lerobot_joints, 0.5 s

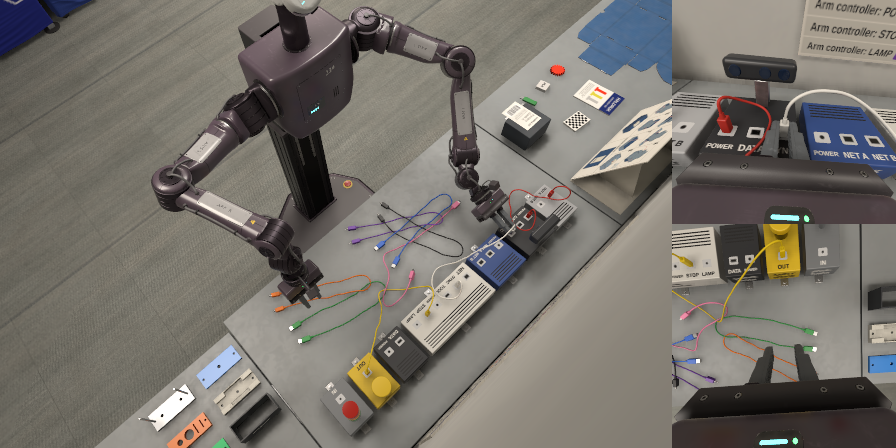R joints 125 71 -128 99 -70 4 -64, 514 -412 213, 25 0 -97, 0 -100 0, 30. L joints 74 34 -124 70 17 -37 -72, 728 215 66, 93 -1 -37, -1 -100 0, 12. Torso joints 762. Base. Camera 946 -539 1438, -40 24 -88, 67 74 -10
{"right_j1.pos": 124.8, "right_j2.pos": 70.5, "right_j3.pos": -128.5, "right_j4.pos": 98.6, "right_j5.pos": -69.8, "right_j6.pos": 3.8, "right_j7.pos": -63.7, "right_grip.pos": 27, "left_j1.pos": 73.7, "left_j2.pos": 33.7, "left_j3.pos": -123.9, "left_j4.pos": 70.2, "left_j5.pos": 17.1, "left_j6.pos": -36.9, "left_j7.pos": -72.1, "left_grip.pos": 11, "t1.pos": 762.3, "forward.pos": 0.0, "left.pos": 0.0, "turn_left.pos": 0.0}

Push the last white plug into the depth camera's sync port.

{"right_j1.pos": 124.8, "right_j2.pos": 70.4, "right_j3.pos": -128.5, "right_j4.pos": 98.5, "right_j5.pos": -69.9, "right_j6.pos": 3.8, "right_j7.pos": -63.7, "right_grip.pos": 27, "left_j1.pos": 73.8, "left_j2.pos": 34.0, "left_j3.pos": -123.7, "left_j4.pos": 70.5, "left_j5.pos": 16.1, "left_j6.pos": -36.6, "left_j7.pos": -72.0, "left_grip.pos": 0, "t1.pos": 761.8, "forward.pos": 0.1, "left.pos": 0.0, "turn_left.pos": 0.0}
